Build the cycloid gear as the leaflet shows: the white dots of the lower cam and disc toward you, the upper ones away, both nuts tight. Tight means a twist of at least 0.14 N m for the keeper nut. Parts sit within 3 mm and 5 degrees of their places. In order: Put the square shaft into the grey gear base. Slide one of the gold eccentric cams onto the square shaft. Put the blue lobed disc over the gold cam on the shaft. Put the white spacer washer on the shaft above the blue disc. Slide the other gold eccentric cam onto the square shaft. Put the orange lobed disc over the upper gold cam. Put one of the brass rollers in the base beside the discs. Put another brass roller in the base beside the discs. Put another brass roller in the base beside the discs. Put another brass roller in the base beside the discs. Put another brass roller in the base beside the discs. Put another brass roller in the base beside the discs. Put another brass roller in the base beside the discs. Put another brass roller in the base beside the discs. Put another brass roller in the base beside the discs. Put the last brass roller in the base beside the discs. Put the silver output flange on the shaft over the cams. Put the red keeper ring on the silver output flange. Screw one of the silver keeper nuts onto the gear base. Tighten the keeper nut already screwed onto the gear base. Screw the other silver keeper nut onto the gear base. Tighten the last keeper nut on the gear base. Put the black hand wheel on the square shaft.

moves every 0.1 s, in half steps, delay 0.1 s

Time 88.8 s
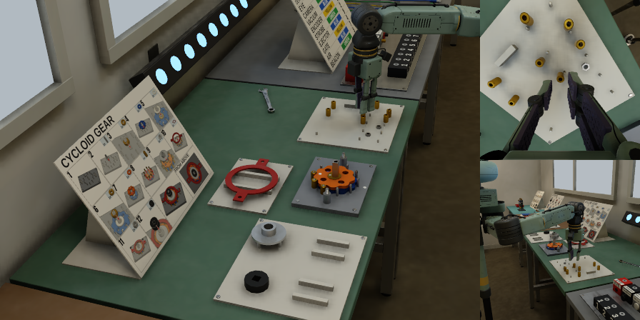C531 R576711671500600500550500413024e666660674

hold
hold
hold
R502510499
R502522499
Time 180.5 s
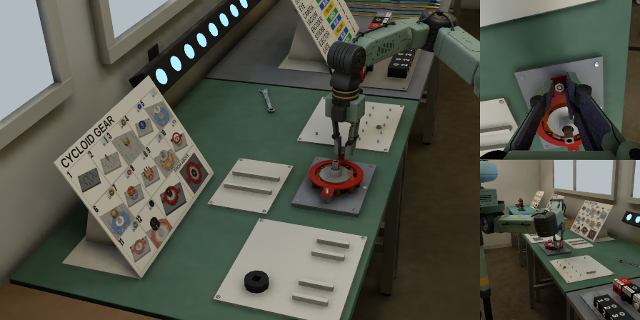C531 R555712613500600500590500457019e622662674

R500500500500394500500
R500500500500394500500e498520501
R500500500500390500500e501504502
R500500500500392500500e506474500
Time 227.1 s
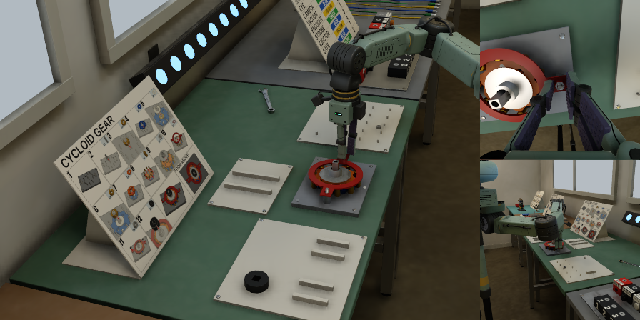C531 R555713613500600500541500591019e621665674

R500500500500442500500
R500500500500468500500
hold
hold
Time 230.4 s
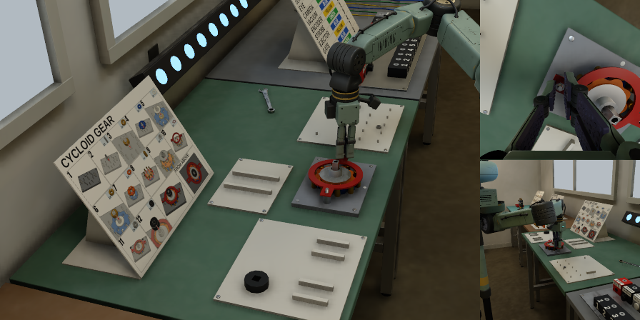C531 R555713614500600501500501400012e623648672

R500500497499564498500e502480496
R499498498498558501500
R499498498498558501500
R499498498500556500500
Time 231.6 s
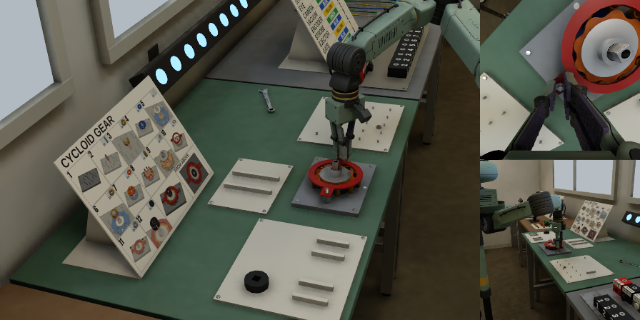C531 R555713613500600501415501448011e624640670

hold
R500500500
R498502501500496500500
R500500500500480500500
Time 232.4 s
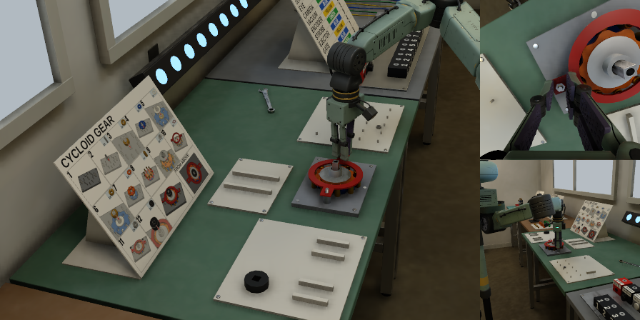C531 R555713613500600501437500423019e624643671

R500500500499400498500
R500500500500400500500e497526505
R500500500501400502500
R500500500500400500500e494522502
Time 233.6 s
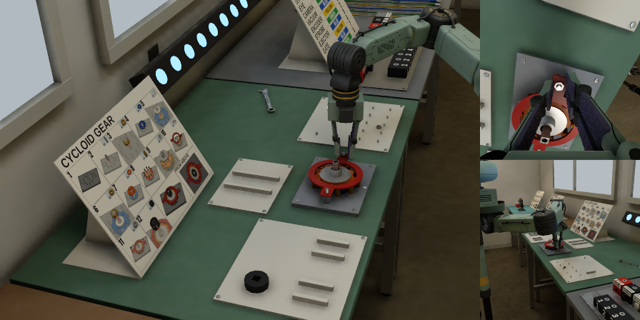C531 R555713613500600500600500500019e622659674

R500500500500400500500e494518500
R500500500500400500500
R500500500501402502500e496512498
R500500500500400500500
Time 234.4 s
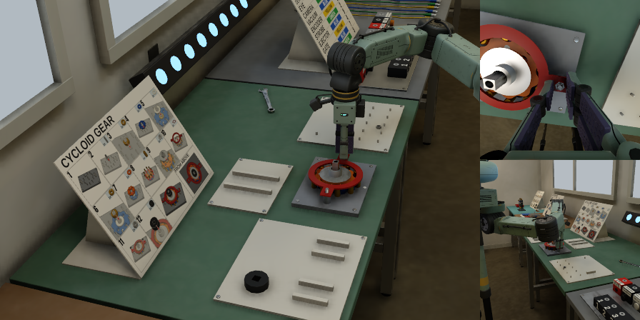C531 R555713613500600500512500599019e620666674

hold
hold
R500500500500500500481
hold
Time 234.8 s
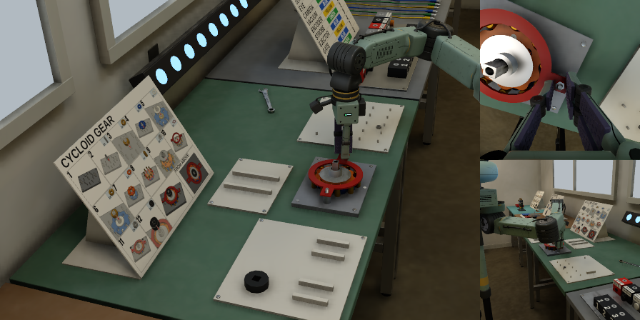C531 R555713613500600500498500600019e620667674

hold
hold
hold
hold
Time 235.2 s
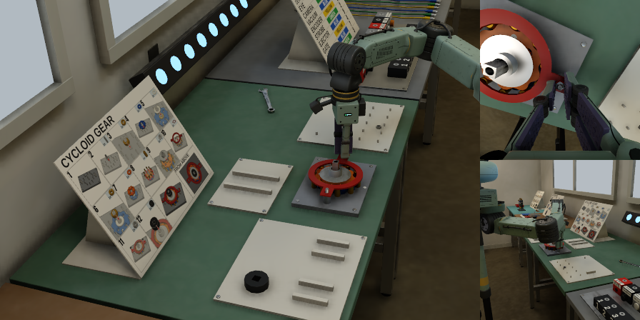C531 R555713613500600500498500600013e620667674

hold
hold
R500500500500504500500e499492498
R500500500500522500500e508460501
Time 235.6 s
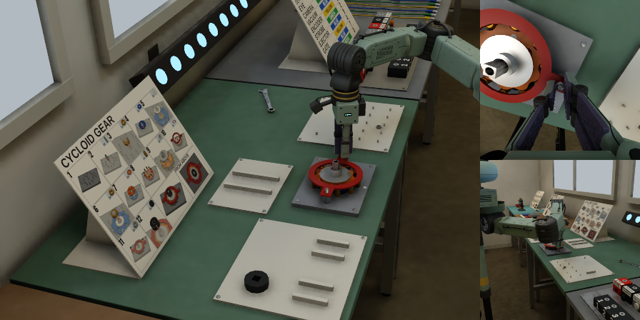C531 R555713613500600500498500600012e620667674

R500500500500544500500e511448501
R500500500500572500500
R501500502500594500500e504480499
R501500502502602499500
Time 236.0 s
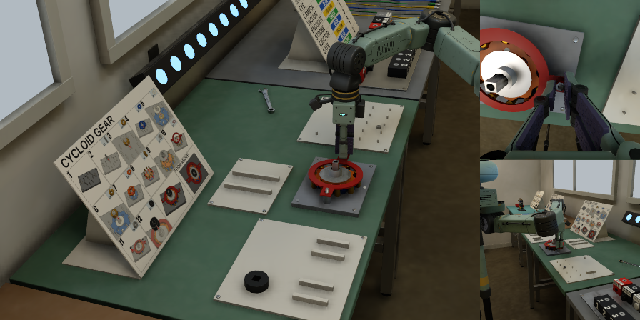C531 R555713613500600500530500595012e622660674

R501500502502604499500e504474499
R501500502502606499500
R503500500500604500500e505472496
R503500500500604500500
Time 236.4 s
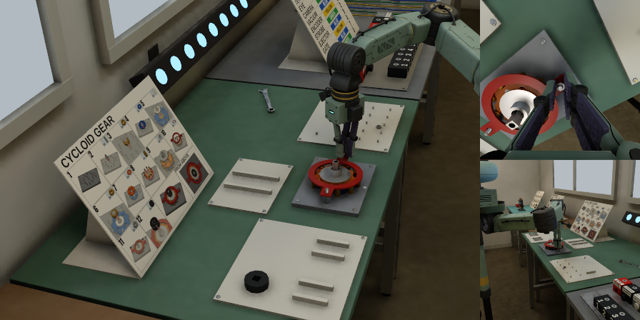C531 R555713613500600500588500548012e622655674

R504500499500606500500
R503500497499606498500
R503500495499604498500
R502498496499604498500
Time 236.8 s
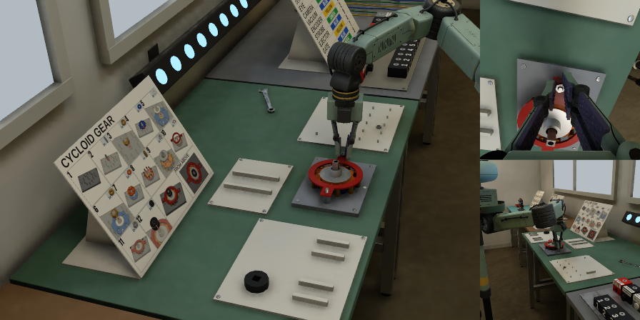C531 R555713614499600500596501472012e624651673

R502498499499602498500
R503498497499604498500e503472495
R500498497500606500500
R500498497500604500500e505466493
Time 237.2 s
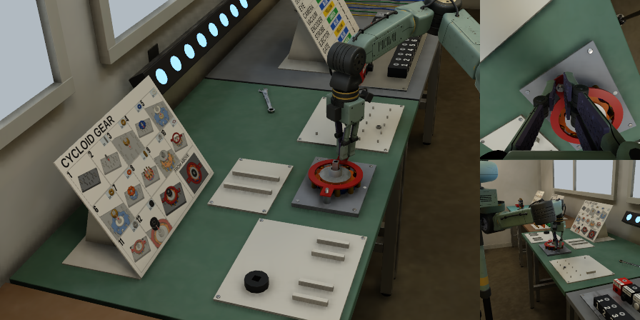C531 R555713614500600500549500413012e624647672

R502498499499602498500
R502498499500584500500
R502498499500568500500e503478495
R499498498498558501500
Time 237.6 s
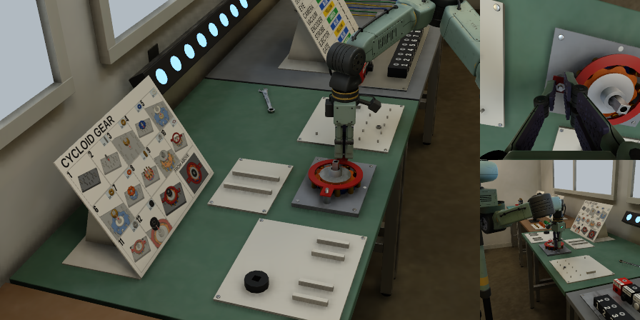C531 R555713614500600501479501402012e624641671

R499498498498558501500e503500500
R499498498500556500500
R499498498500556500500e498512504
R500498500498554501500e501522507
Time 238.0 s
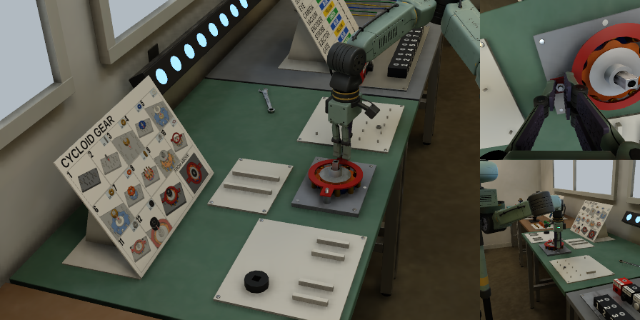C531 R555713613500600501440501420012e624639670

R502498499498552501500
R502498499500534500500
hold
hold
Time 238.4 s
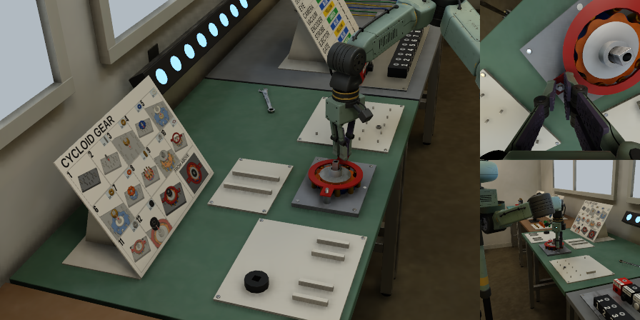C531 R555713613500600500416500445011e624641671

R502498499500498500514
R502498499500498500508
hold
hold
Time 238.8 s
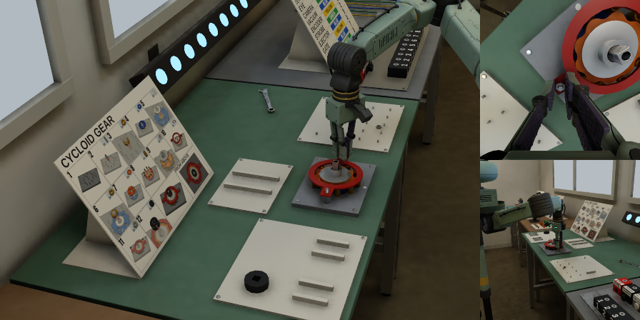C531 R555713613500600501416500446019e624641671

R498500501499496498500
R500500500500476500500
R500500500500452500500
R500500500500424500500
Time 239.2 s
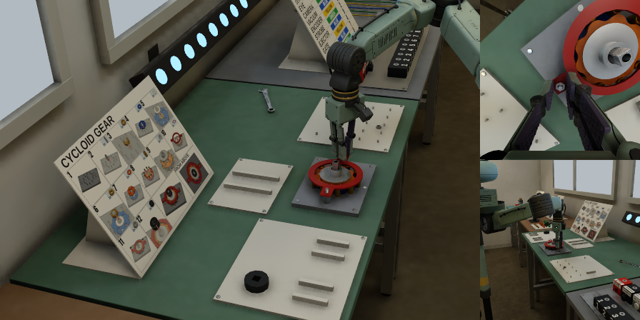C531 R555713613500600500420500440019e624642671

R500500500500404500500e494528505
R500502500500392500500
R500502500500392500500e495526504
R499500498500394500500
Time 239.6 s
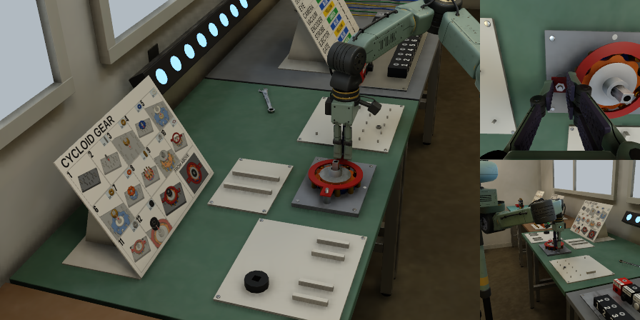C531 R555713613500600500477500403019e624648673

R500498500500390500500e494524502
R500500500500392500500
R500500500502394499500e495520504
R500500500500392500500
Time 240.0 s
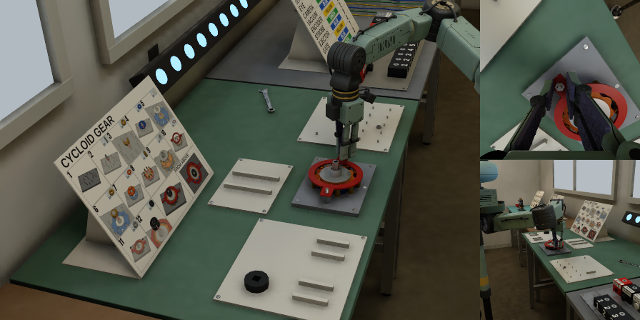C531 R555713613500600500555500417019e623654673

R500500500500390500500e497522503
R500502500500390500500
R500500500500392500500e496522501
R500500500500390500500
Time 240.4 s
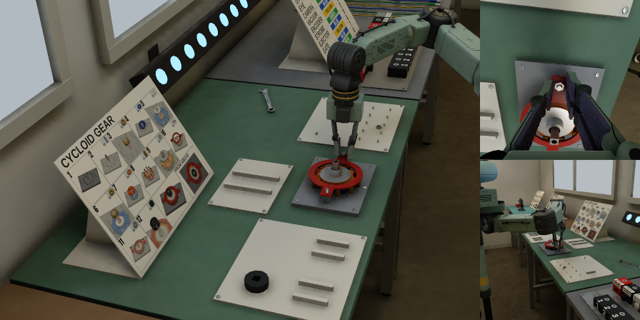C531 R555713613500600500599500484019e622659674

R500500500500392500500e494518500
R500500500500392500500
R500500500500390500500e497512500
R500502500500390500500
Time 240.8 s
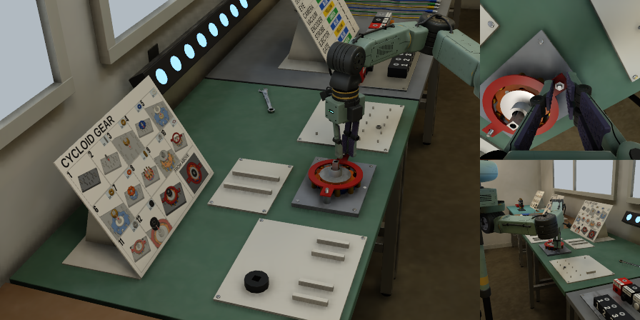C531 R555712613500600500579500562019e621664674

R500500500500394500500e496508498
R500500500500414500500e502480499
R500500500500438500500e506472500
R500500500500466500500
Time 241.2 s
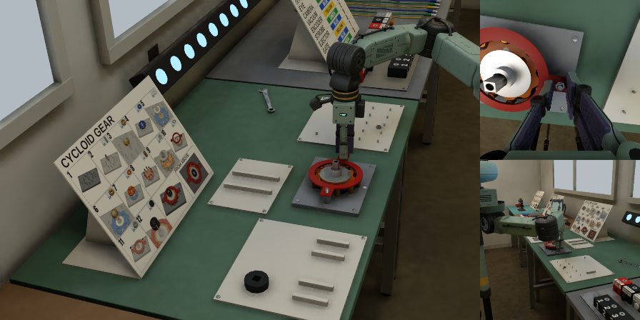C531 R555713613500600500515500599019e621664674

hold
hold
R500500500500500500481
hold
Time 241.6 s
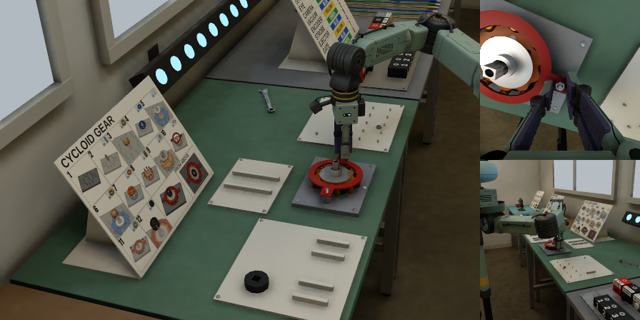C531 R555713613500600500500500600019e621662674

hold
hold
hold
hold
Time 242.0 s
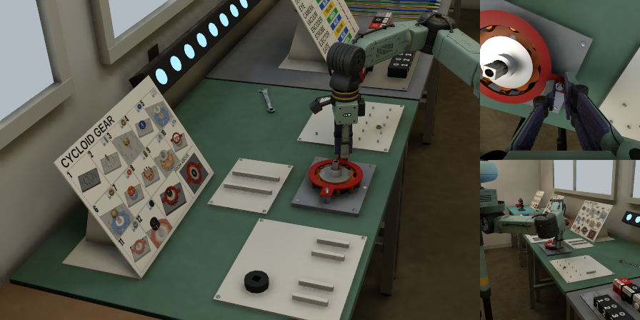C531 R555713613500600500500500600013e621662674

hold
hold
R500500500500504500500
R500500500500522500500
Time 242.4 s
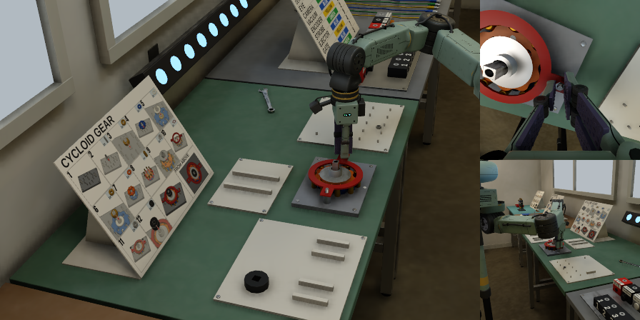C531 R555713613500600500500500600012e621662674

R500500500500544500500
R500500500500568500500e506480500
R501500502500588500500
R501498502501600502500
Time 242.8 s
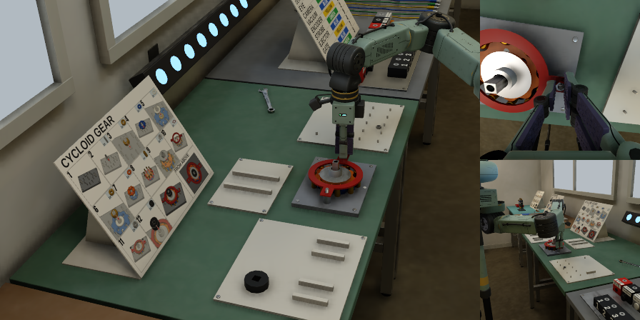C531 R555713613500600500530500595012e621661674

R501498502502600499500e500478497
R503500500502600499500
R503500500500600500500e506474498
R503500500500600500500
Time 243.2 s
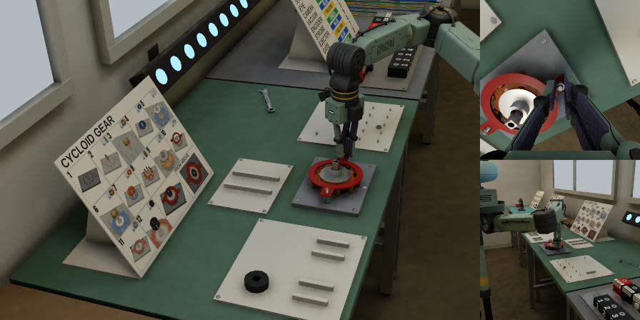C531 R555713613500600500587500550011e622657674

R504500499499600498500e500476494
R503498497500602497500
R503498495499602498500e500472494
R502498496500600500500
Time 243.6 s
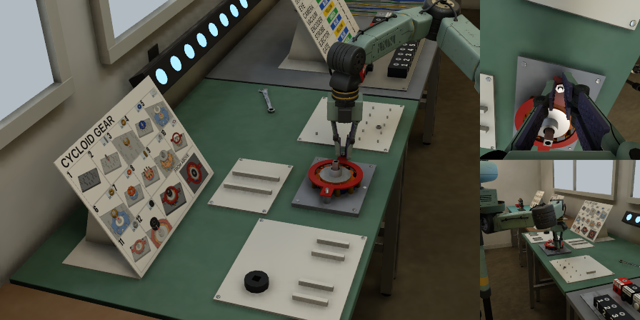C531 R555713614500600500597500477013e623652673

R502498499500600500500e503472495
R502498499499598498500
R502498496497600500500e505472493
R500498497500600500500
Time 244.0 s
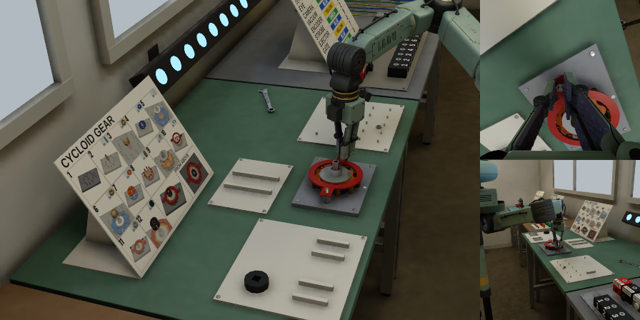C531 R555713614500600500556500417012e624646672

R503498497500598500500e502470490
R502498499500580500500
R502498499499564498500e500498500
R502498499499558498500e501516507
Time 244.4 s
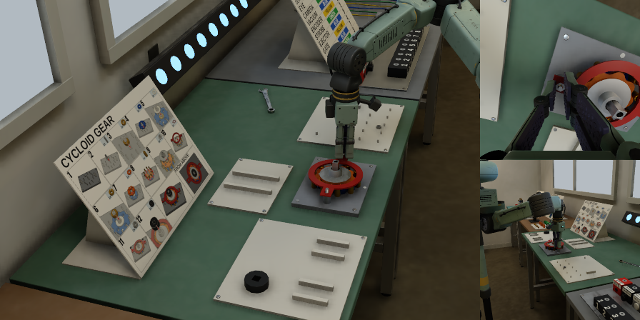C531 R555713614500600501491501400011e624640670

R500498497498560501500
R499498498498558501500
R499498498500556500500
R500498500500554500500
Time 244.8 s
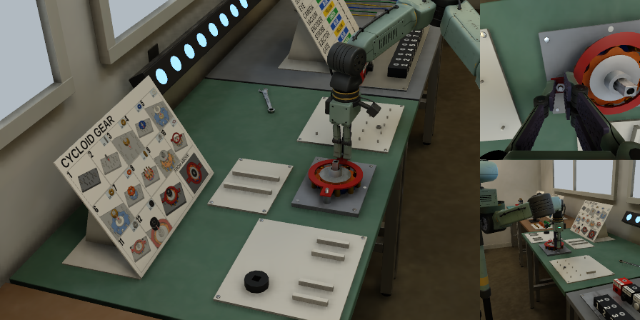C531 R555713614500600500450500414012e624641671

R502498499500552500500e503496500
R502498499500534500500
hold
hold
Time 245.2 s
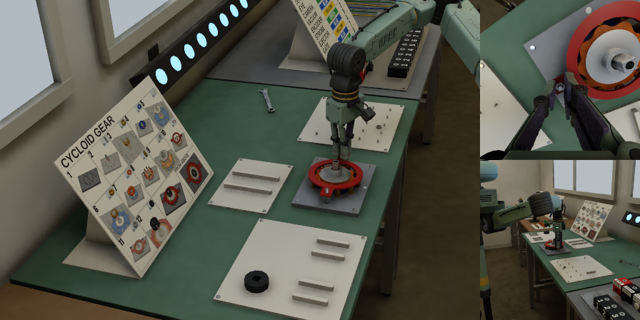C531 R555713613500600501424501436012e624640670

R502498499500500500514
R502498499500500500508
hold
hold
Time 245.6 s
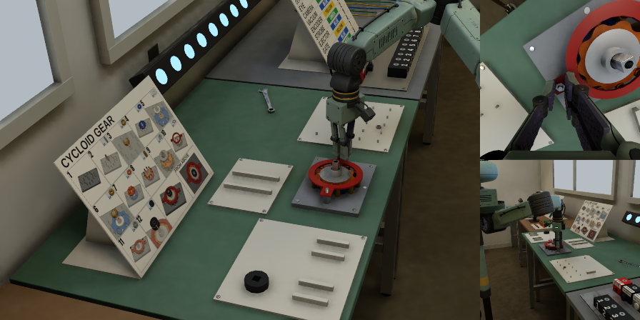C531 R555713613500600501423501436017e624640670

R498500501499496498500
R500500500499478498500
R500500500500454500500
R500502500500426500500
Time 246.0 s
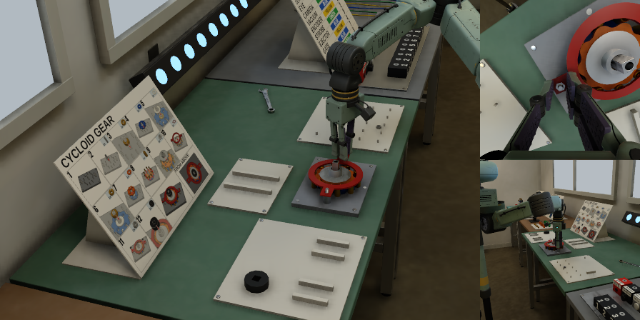C531 R555713613501600500428501431020e624641670

R500500500500406500500e499526508
R500500500500396500500
R500500500500396500500
R500502500500396500500e497526505
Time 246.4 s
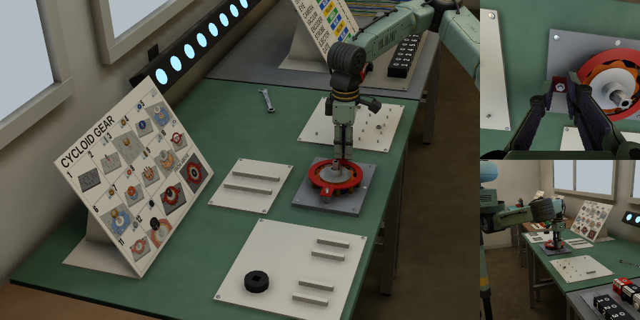C531 R555713613500600500485500401020e624647672

R500500500500396500500
R500500500500394500500
R499500498500394500500e494524502
R500500500500396500500
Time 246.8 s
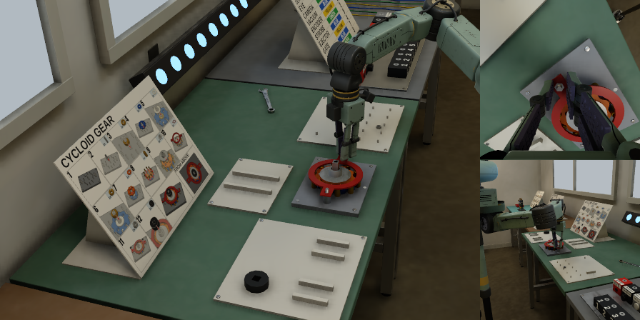C531 R555713613500600500561500420020e623654673

R500500500502396499500e493518501
R500500500500394500500
R500500500500394500500e496522501
R500500500500394500500
